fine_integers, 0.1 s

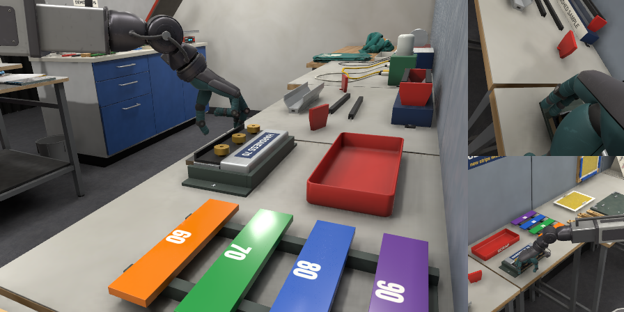R 704 163 41, 0 0 -100, 97 26 0, 60, tips 15 10 122, 23 85 123, 6 84 123, -8 32 78, -18 32 70. Base. Camera 686 -621 262, 5 94 -35, 100 -7 -4
70442,16289,4055,-19122,-24896,39,5978,1501,1006,12170,2327,8535,12286,649,8432,12268,-831,3151,7826,-1793,3207,7043,0,0,0

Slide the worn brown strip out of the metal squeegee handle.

69956,15566,4052,-19115,-24900,68,6056,1501,914,12166,2324,8555,12284,618,8505,12279,-834,3137,7782,-1747,3223,7085,-3,-8,4
